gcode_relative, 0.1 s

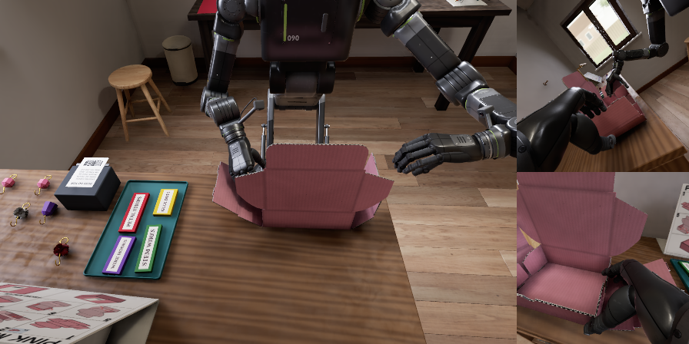R 484 -112 839, 14 56 -82, 99 -6 12, 96, tips 15 -10 124, 22 100 126, 2 106 125, -12 98 121, -28 97 106. L 504 233 934, -1 -53 -85, 1 85 -53, 48, tips 15 -15 124, 21 -78 126, 4 -79 125, -12 -79 122, -27 -81 109. Base. Camera 1008 -70 1454, -67 -8 -74, -7 100 -4

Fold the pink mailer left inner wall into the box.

T1 G91 G1 X0.3 Y0.4 Z-0.9 A0.0 B0.0 C0.0 S94.9
T2 G91 G1 X0.3 Y-3.7 Z-11.9 A0.0 B0.0 C0.3 S39.9
